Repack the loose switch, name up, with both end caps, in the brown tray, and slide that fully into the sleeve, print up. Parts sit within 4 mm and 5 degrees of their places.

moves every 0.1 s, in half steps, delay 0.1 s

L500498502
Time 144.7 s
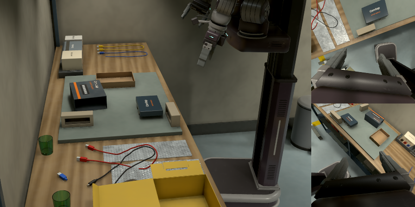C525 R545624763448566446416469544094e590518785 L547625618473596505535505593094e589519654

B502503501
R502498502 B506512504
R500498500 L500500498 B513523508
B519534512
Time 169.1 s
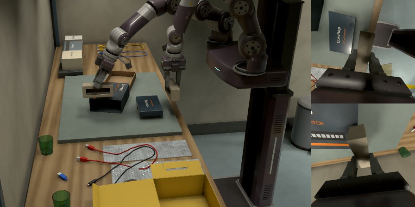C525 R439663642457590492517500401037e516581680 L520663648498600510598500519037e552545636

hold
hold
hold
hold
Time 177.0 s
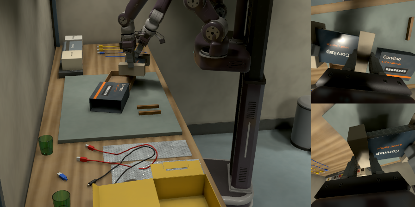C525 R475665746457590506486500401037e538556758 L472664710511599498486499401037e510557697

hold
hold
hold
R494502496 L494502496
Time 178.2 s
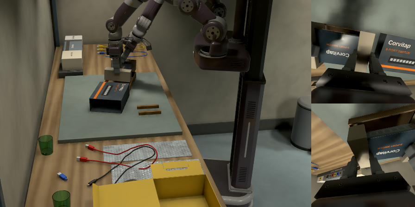C525 R456672744452587505489500401037e526567755 L453672708505600499488499401037e500568695

R500498500500500502500 L500498500
hold
hold
R502502500 L500504502502498502500
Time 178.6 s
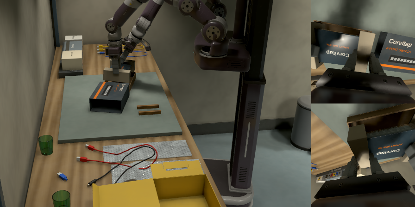C525 R456672744451587505489500401037e526568755 L453672708505600499488499401037e500568695

R502508500500502502500 L500510504
R504510500 L502510504
R504508500 L502508502
R502506498 L502506502
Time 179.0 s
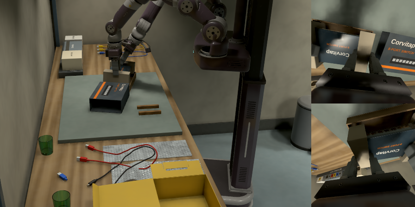C525 R456675744451587506488500401037e526570755 L453674708504600499488500401037e499570695

R504506498 L504504502500500500500
R508502498 L508502500
R512500498 L512500500
R508502498498500496500 L508500500500500496500
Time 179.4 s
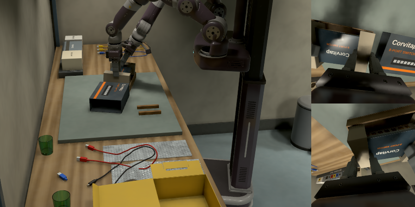C525 R457676744451587506488500401037e526572755 L454676708504600499488500401037e499570696

R502502500498500494500 L502502502500500492500
R496504500498500492500 L498504502500500492500
R496504500498500492500 L498504502498500492500
hold
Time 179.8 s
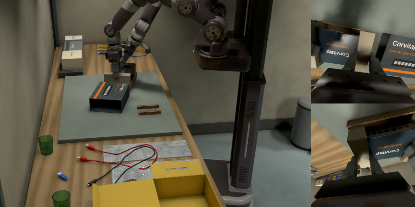C525 R456677744456590505488500401037e521570754 L453677708510600498488499401037e497573696

R502498500500500498500 L504498500500500498500
hold
L504496500
hold
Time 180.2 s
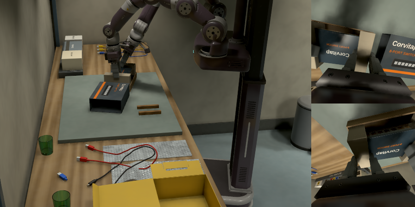C525 R456677744457590505489500401037e521570754 L453677708511599498488499401037e497574696

R502498500 L502498502
R502506500 L502506502
R504516498 L500516502
R504522498498502500500 L500520502
R502522498 L500520502
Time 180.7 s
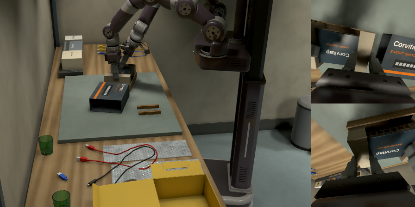C525 R456680744457590506488500401037e520573754 L453680708511599498488499401037e496576696

R502516498 L502516502500500500500
R502508498 L502508502500500500515
R502500498
hold
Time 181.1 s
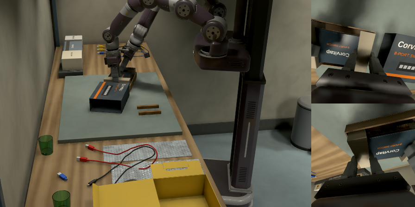C525 R456684744457590505488500401037e519575754 L453683708511599498488499401052e495578697

L502500500
L502498500
L502488500
L502478502500502500500
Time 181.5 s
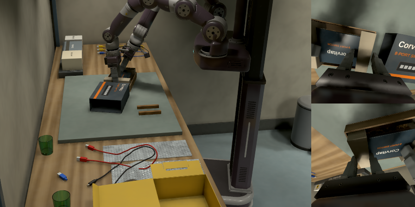C525 R456684744457590505488500401037e519575754 L453683709511599498488499401052e495578697

L504464504504512500500
L508458508508526500460
L518470511514542503460
L524486513518552505472
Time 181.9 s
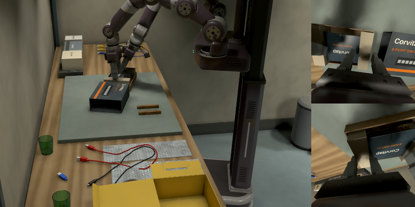C525 R456684744457590505488500401037e519575754 L454676710510599501475503403022e498572696

L525496515518556505500
L525498515518558507500
L527498515518558507500
L527496515518558509500
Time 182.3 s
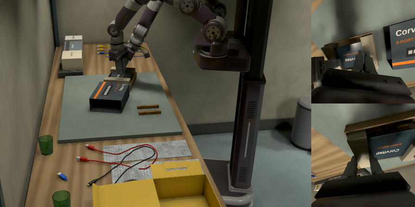C525 R456684744457590505488500401037e519575754 L459675713508599510437513423009e500568695

L527496515518558511500
L525496515518556513500
L525498515518556513500
L527498515515556515500
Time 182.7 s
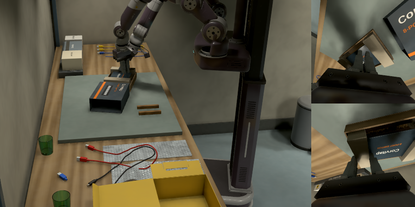C525 R456684744457590505488500401037e519575754 L464675716506598520411514458009e503565693

L527496515515556517500
L525498515515554517500
L524514513513548515500
L520528511511540514500
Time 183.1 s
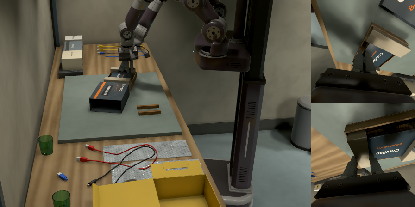C525 R456684744457590505488500401037e519575754 L469675719504596528400505497009e505564693

L512530506508524508500
L506524502
L504514500500502500500
hold
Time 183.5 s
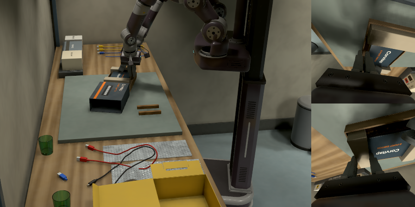C525 R456684744457590505488500401037e519575754 L471682720504595532401501512009e503568693

hold
hold
hold
L502504496500500502500
L502514494
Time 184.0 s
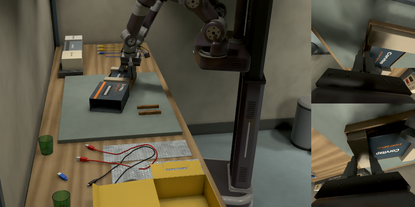C525 R456684744457590505488500401037e519575754 L471682720504595532401500512009e503568693

L502526496
L502532498
L502526500
L502518500
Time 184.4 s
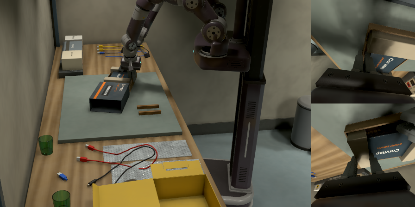C525 R456684744457590505488500401037e519575754 L471688719504595532401500512009e501573693

hold
hold
L502498500
L502498500500500502491
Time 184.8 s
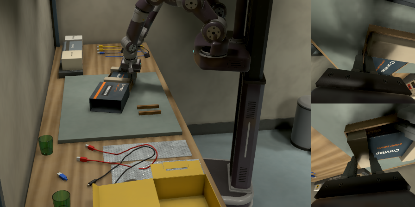C525 R456684744457590505488500401037e519575754 L471689719504595532401500512009e501574693

L502498500
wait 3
L502496500
R502498498 L502492500498500502500
R502498492 L502492494
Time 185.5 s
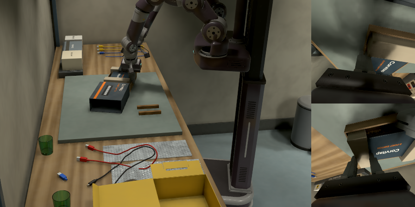C525 R456684744457590505488500401037e519575754 L471689719503595532401499512002e501574693

R501498484 L501494484
R499500470 L499496472
R498500460 L498496462
R497500464 L497496466
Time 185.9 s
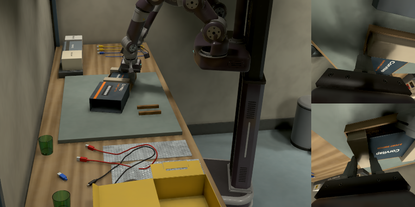C525 R456683739457590505488500401037e519576750 L471689715503595531401499512002e501573690

R499500476 L499496476
R500500488
hold
hold
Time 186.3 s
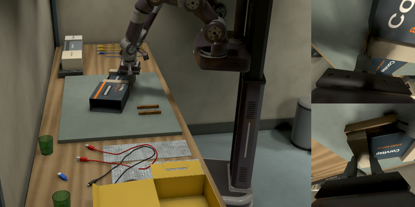C525 R455683735457590506488500401037e519576748 L470689710503595531401499512002e501573687

L502494500498500502500
R502498496 L502494498
R502500494 L500496494
R500500488 L500496490
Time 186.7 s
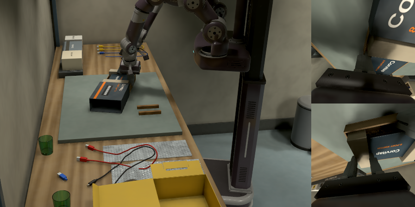C525 R455683734457590505488500401037e519576748 L470689710502595530401499511002e501573687

R501500482 L501496482
R499498474 L499496476
R499498472 L499496472
R499498474 L499496474
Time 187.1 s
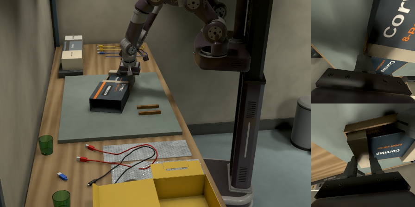C525 R455683730457590505488500401037e518577745 L470689706502595530401499512002e500573684

R501498484 L501496484
hold
hold
hold
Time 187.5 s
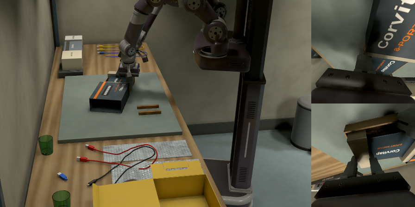C525 R454683727457590505488500401037e518577744 L470689703502595530401499511002e500573682

hold
L500500502
R502500500498500500519 L500500502500502500510
L502500502500500500508
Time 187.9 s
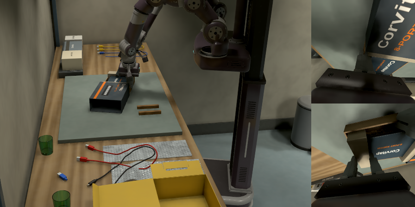C525 R454683727457590505488500401037e518577744 L469689703502595530401499512002e500573682

R504498502500500500500 L502500502500500502500
hold
R502498500500500500538 L502496500
R500498500496500498500 L502488500
